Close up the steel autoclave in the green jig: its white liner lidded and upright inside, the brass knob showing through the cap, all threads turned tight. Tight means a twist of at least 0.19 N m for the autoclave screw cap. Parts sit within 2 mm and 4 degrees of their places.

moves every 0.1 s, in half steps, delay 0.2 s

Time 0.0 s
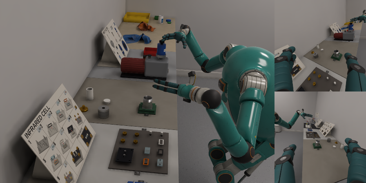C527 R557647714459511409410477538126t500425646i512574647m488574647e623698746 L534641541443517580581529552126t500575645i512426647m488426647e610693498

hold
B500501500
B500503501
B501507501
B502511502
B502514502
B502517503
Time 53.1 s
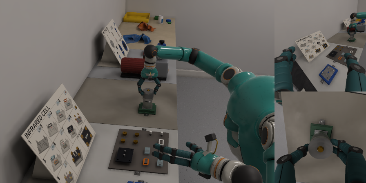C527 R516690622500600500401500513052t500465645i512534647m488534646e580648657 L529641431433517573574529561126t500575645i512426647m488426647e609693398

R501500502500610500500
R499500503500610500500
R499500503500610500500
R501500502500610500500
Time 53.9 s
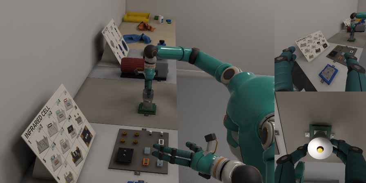C527 R516690622500600500509500600052t500464645i512534647m488533646e580648657 L529641431433517573574529561126t500575645i512426647m488426647e609693398

R501500502500566500500
hold
hold
hold
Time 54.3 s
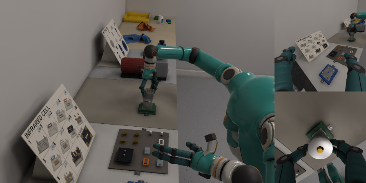C527 R516690622500600500570500572052t500464645i512534647m488533646e580648657 L529641431433517573574529561126t500575645i512426647m488426647e609693398

Rt500506499i500496499m500497499
R501500502500494500500t500501500i500500501m500499500
R501500502500480500500t500499500i500502500m500502500
R501500502499462498500t500498500i500503500m500503500
R501500502499432498500t500497500i500504500m500504500
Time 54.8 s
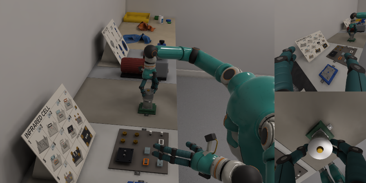C527 R516690623500600500569500573054t500463646i512534647m488533646e580648657 L529641431433517573574529561126t500575645i512426647m488426647e609693398

R502500499500406500500t500497500i500504500m500504500
R502500499500392500500t500498500
R499500498500390500500t500499500i500502500m500503500
R497500499500390500500i500502500e500498500
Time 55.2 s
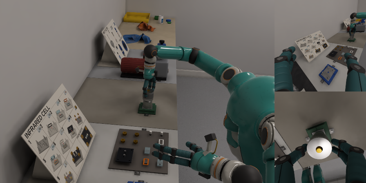C527 R517690623500600500520500598061t500459646i512538647m488537646e580648657 L529641431433517573574529561126t500575645i512426647m488426647e609693398

R500500500500390500500
R500498500500390500500
R500500500499390498500
R500500500499388498500
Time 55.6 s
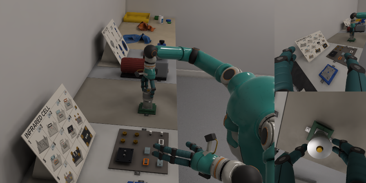C527 R516690623500600501450499587064t500459646i512540647m488539646e580648657 L529641431433517573574529561126t500575645i512426647m488426647e609693398

R500500500500388500500
R500500500500390500500
R500500500500390500500
R500502500500390500500e503494501
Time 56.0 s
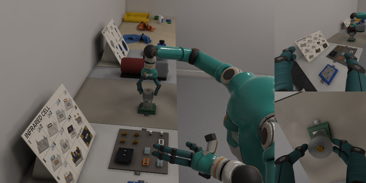C527 R516690623500600500403500522064t500459646i512540647m488540646e580649657 L529641431433517573574529561126t500575645i512426647m488426647e609693398

R500500500500388500500
R500500500500388500500
R500502500499390498500
R500500500500390500500
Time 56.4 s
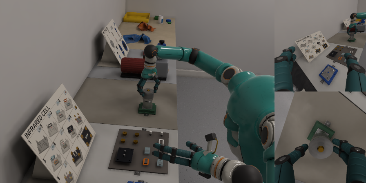C527 R517690623500600500424500436064t500459646i512540647m488540646e580649657 L529641431433517573574529561126t500575645i512426647m488426647e609693398

R500500500500390500500
R500500500500388500500
R500500500500390500500
R500500500500390500500
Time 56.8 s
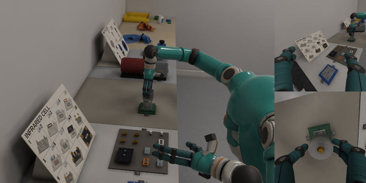C527 R517690623500600500485500401064t500459646i512540647m488540646e580649657 L529641431433517573574529561126t500575645i512426647m488426647e609693398

R500500500500390500500
R500500500500390500500
R500500500500388500500
R500500500500390500500
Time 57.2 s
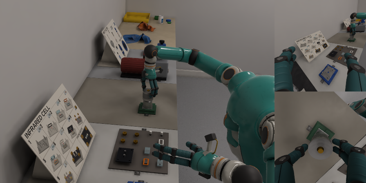C527 R516690623500600500562500422064t500459646i512540647m488540646e580650657 L529641431433517573574529561126t500575645i512426647m488426647e609693398

R500500500500388500500e500496500
R500500500500388500500
R500498500500398500500
R500500500500436500500
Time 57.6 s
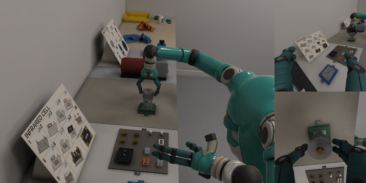C527 R517690623500600500600500493064t500459646i512540647m488540646e580650657 L529641431433517573574529561126t500575645i512426647m488426647e609693398

hold
R500500500500496500500
hold
hold
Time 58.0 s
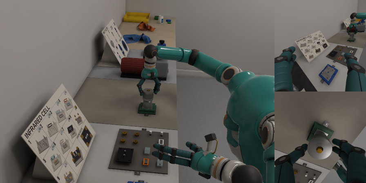C527 R516690623500600500591500541064t500459646i512540647m488540646e580650657 L529641431433517573574529561126t500575645i512426647m488426647e609693398

R500500500500502500500t500504500i500496500m500496500
R500500500500504500500t500505500i500495500m500495500
R500500500500506500500t500505500i500495500m500495500
R500500500500510500500t500501500i500499500m500500501
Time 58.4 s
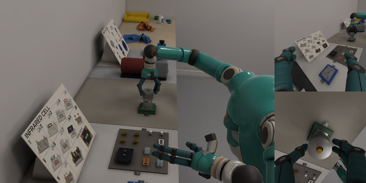C527 R516690623500600500591500541063t500459646i512539647m488539646e580650657 L529641431433517573574529561126t500575645i512426647m488426647e609693398

R500500500500522500500t500508499i500495499m500495500
R500500500500540500500t500520495i500487497m500487497
R501500502500568500500t500530491i500478495m500478495
R501500502500594500500t500524493i500483496m500484496
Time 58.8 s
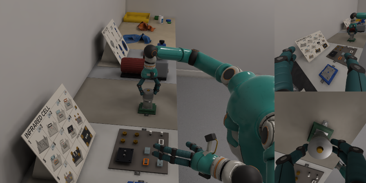C527 R516690623500600500595500532056t500462646i512535647m488535647e580650657 L529641431433517573574529561126t500575645i512426647m488426647e609693398

R501500502502608499500t500520495i500486497m500487497
R501500502502610499500t500517496i500488498m500489498e504492502
R501500502500610500500t500516497i500489498m500490498
R501500502500610500500t500514497i500490498m500491498
